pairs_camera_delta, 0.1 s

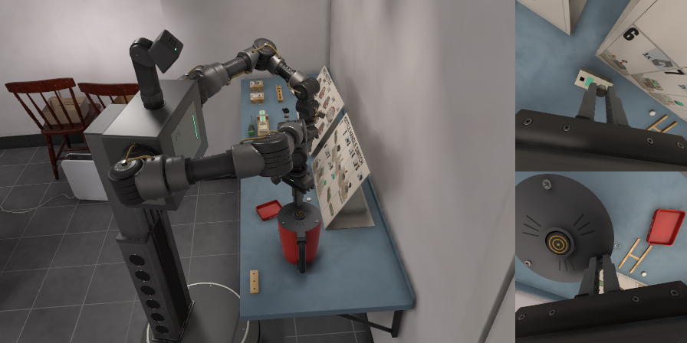R 142 103 1539, 8 79 61, -66 -42 63, 8. L 219 -103 1917, 8 79 61, 41 53 -74, 16. Base. Camera 1219, -7 -79 -61

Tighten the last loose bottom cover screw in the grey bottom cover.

R: position x=-1 y=+0 z=+0 rotation rx=+1.7 ry=+15.6 rz=+12.1 grip=+11 | L: position x=+0 y=-1 z=+0 grip=-7 | base forward=+0 left=+0 turn_left=+0.0
